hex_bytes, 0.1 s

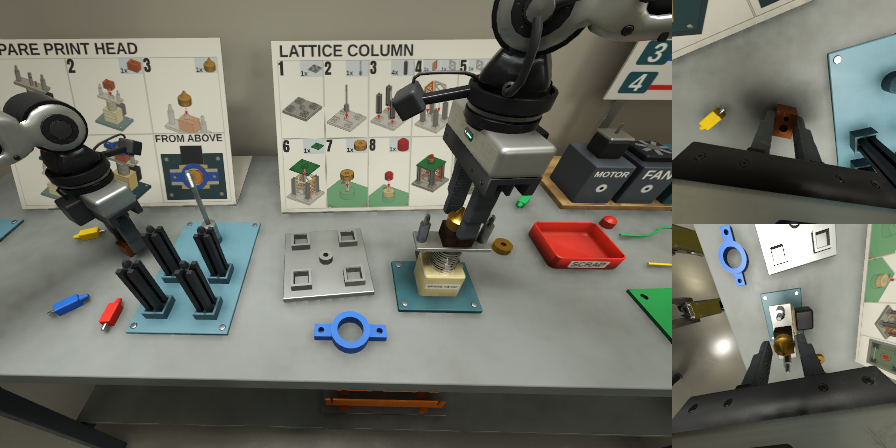R 151 237 264, 0 100 0, -7 0 100, 35. L -350 365 344, 0 100 0, 87 0 -49, 26. Base. Head 7 43. Camera 385, 0 69 73, 100 0 0

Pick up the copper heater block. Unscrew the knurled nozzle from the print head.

800800800800800800FFE800800800800800800FFF800800800800800
